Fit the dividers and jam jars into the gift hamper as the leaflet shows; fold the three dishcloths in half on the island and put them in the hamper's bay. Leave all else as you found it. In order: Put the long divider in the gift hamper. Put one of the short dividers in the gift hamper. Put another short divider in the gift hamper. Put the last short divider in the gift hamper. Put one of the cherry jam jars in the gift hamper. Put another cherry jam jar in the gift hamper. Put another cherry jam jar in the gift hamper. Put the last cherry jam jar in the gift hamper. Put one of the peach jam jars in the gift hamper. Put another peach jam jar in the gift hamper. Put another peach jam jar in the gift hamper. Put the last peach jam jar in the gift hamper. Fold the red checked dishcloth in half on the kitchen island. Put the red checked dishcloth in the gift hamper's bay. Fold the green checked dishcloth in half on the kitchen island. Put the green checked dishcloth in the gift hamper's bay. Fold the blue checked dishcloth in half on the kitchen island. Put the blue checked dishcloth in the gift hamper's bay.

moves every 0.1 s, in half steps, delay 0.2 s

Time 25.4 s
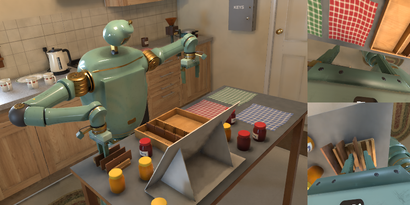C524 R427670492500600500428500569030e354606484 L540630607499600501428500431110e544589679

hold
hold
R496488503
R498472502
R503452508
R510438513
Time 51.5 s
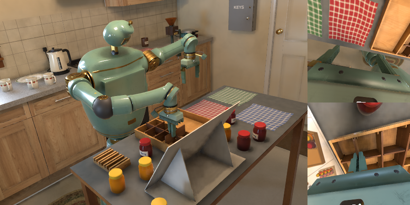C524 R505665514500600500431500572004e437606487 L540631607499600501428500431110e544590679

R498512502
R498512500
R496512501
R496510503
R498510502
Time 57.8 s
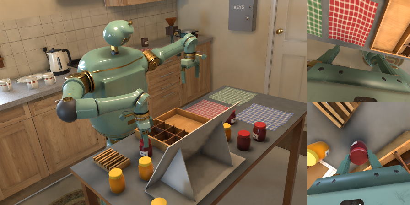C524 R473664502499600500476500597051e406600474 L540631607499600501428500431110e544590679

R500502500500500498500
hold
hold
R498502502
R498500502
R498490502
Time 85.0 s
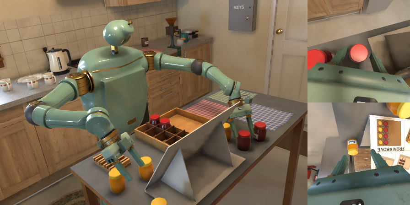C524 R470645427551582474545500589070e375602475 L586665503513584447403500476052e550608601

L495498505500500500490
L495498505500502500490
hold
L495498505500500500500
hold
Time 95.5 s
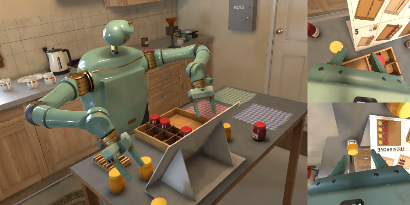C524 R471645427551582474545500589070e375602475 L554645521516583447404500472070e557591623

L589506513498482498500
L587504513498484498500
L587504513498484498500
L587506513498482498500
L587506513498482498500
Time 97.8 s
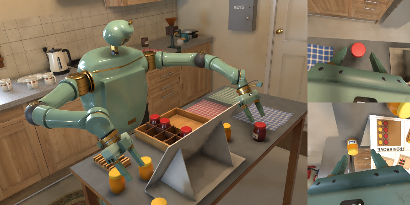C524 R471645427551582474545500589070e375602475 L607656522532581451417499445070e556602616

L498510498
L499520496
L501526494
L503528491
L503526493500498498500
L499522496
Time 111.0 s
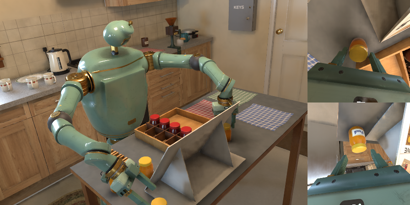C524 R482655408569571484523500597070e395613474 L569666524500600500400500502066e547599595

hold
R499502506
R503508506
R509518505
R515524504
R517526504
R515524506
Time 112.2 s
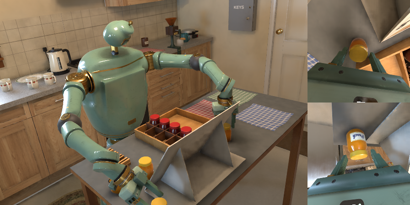C524 R488663407569571484523499597070e404617475 L569666524500600500400500502066e547599595

hold
R495498507498500500460 L497500505500500500460
R495498507498500500460 L497500505500500500460
R495498509498500500460 L495500505500500500460
R495498509498500500490 L495500505500500500490
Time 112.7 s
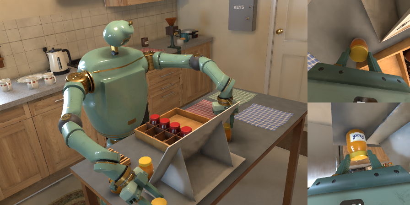C524 R488663407569571484523500597051e403617475 L569666524500600500400500502051e547599595

R495498509500500500490 L497500505500500500490
R495498507500500498490 L497500505500500500490
hold
hold
hold
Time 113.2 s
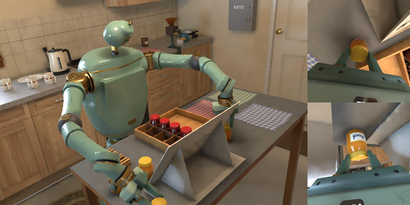C524 R488663407569570484523500597051e403617475 L569666524500600500400500502051e547599594

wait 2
R493486509
R489472510
R480452515
R469442525500502500500e471472492
R458442533e454470493
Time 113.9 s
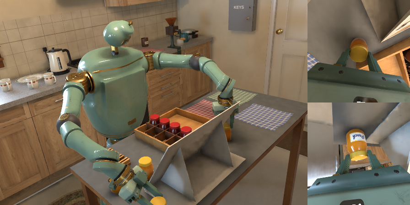C524 R487660408569571483523501597051e399615474 L569666524500600501400500502051e547599594

R455444539
R454450543
R454452543
R454452543500498500500
R456454545
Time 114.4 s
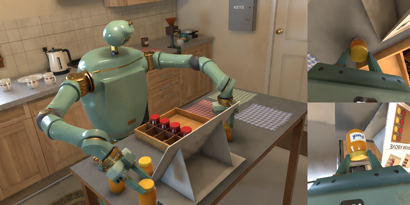C524 R476645417568571482524501597051e379608475 L569666524500600501400500502051e547599594

R462462554
R467474564500496498500
R472482571500494498500
R477486572500494500500
R481488576502494500500
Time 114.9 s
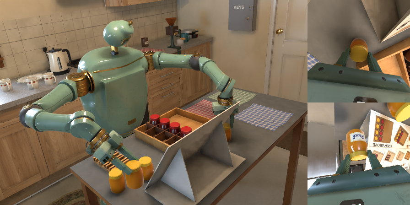C524 R467637430569571483523501597051e364605479 L569666524500600501400500502051e547599594

R485488575502494500500
R501492573500494500500
R520496568500494500500
R536498567500492500500e532498485
R542500566500492498500e542498482
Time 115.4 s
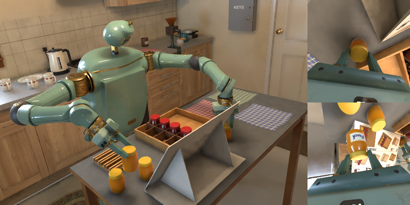C524 R466635450569571487518501598051e357604482 L569666524500600501400500502051e547599594

R542500566500494498500e544500481
R542502564500494500500
R542500564500494500500
R542500566502494500500
R542500566502494500500
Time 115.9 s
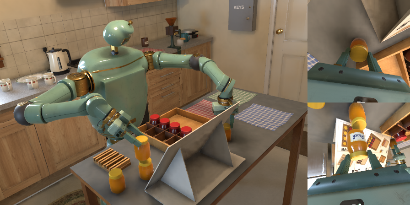C524 R478636466570571491512501599051e365603478 L569666524500600501400500502051e547599594

R544500564500492500500
R544500566500492498500
R542500566500494498500
R540502565500494500500
R542502564500494500500e571498491
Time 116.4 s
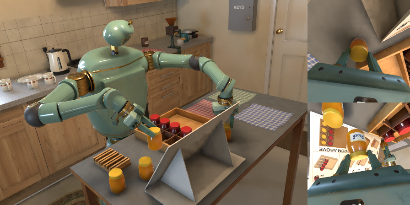C524 R490636482570571495506501600051e378604475 L569666524500600501400500502051e547599594

R546504564e574498493
R547506560500496498500
R547512556
R547516554
R539524547
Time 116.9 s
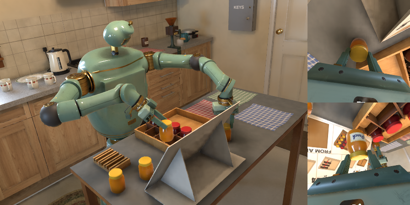C524 R503638498571571498503501600051e395604473 L569666524500600501400500502051e547599595

R530532536
R515534522
R503530510
hold
R496504503
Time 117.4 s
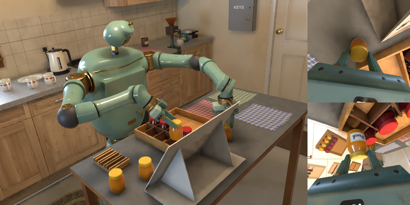C524 R510646505571571498503501600051e405608474 L569666524500600501400500502051e547599594

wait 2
R496500503
R494500503
R492502503
R492504503
R492506503
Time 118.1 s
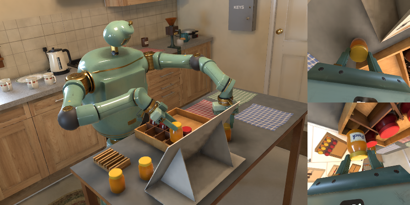C524 R510647505571571498502501600051e405609474 L569666524500600501400500502051e547599595

R495508505
R497510505
R498512502
R498512502
R496510503
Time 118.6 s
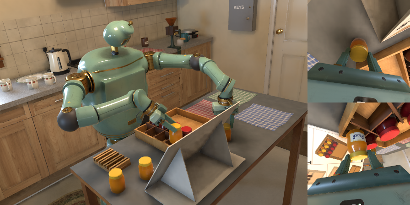C524 R509649505571571498502501600051e404611474 L569666524500600501400500502051e547599594

R496508503
R496510503
R497512505
R497510505
R499510504
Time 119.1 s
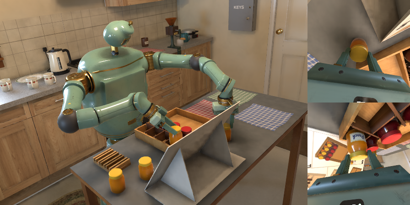C524 R509652505571571498502501600051e404613474 L569666524500600501400500502051e547599594

R498510502
R496510503
R496510503
R496510503
R498510502
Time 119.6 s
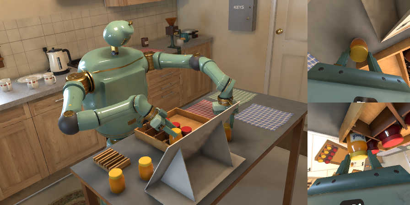C524 R509655505571571498502501600051e404615475 L569666524500600501400500502051e547599594

R498510502
R496510503
R496510503
R496510503
R499510504
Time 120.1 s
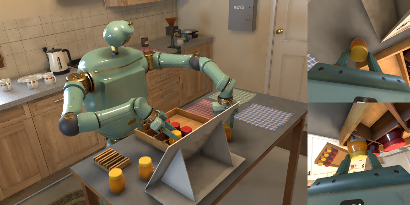C524 R509659505571571498502501600051e404617475 L569666524500600501400500502051e547599594

R499510504
R496508503
R496506503
hold
R496498503500500500500
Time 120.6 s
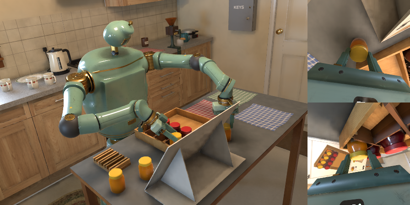C524 R509660505571570498502501600051e404618475 L569666524500600500400500502051e547599595

hold
hold
hold
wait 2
R499500504500500500517
hold
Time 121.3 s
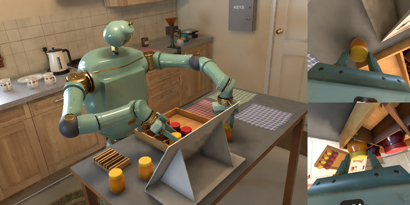C524 R509660505571570498502500600051e404618475 L569666524500600501400500502051e547599594

hold
hold
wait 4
R492492503 L495486505
R486480502498500502500 L495472505
R478462501 L497448505
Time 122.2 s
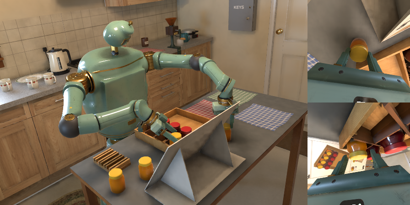C524 R509660505571570498502500600068e403618475 L569665524500600501400500502051e547599595

R469450499501500504500 L495430507498500500500
R460454488502500512500 L489424510
R452466477501500520500 L486424514
R447474468500500524500 L482428517
R444478464500500526500 L478432517
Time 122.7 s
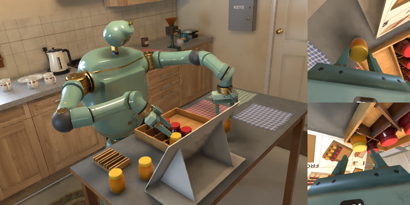C524 R501649502565576498503501600068e398608473 L568649525500600500400500502051e548590597

R441478460500500528500 L466446513
R441482460502500528500 L451464507
R445492456502500526500 L435482500e488484488
R446502452501502522500 L426492495e487488480
R446506448499502520500 L424498493e486494476
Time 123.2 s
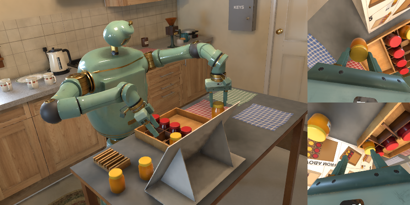C524 R486645491546589499502500600068e390599473 L558637527500600500400500502051e548582601

R448508447499500520500 L422500492e486500476
R450508449499500520500e502498502 L422498494e484496472
R450508449499500520500e496496501 L424498493e481496470
R448508449501500520500 L424498493e479496469
R448506449501500520500 L424498493
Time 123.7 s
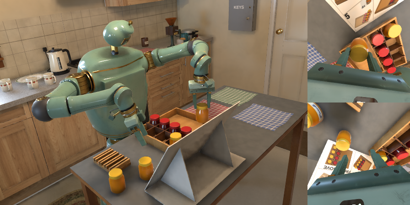C524 R473646478529596499503501600068e383597474 L539637524500600500400500502051e545578599

R448506449499500518500 L424498495
R450506449499500518500 L424498495
R448506449499502520500 L422500494
R450506449499502520500 L424498493
R450508449499500518500 L422498494
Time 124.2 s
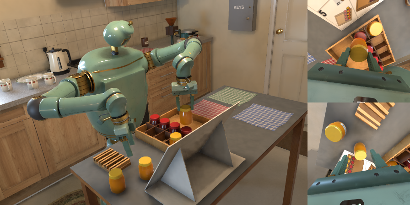C524 R460648464512599500503500600068e379596475 L519637522500600500400500502051e540574593

R450512453500500516500 L424500493
R456526460500500512500 L426506491
R465542469499500508500 L434514490
R475554480 L450532491
R484556488 L471546494
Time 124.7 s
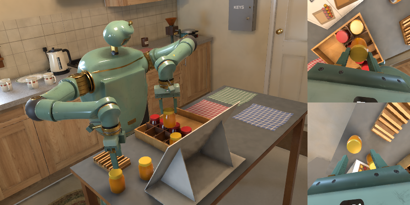C524 R447655451499600500503500600068e377598475 L499639519500600500400500502051e532572585

R493546497 L488546500
R498532502 L496534503
R499516504 L499518504
hold
hold
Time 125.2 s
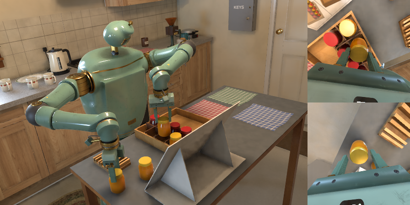C524 R446664450499600500503500600068e376602475 L496648518500600500400500502051e531577581

hold
hold
hold
L499498504
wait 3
L498500502
L498502500
L498504500
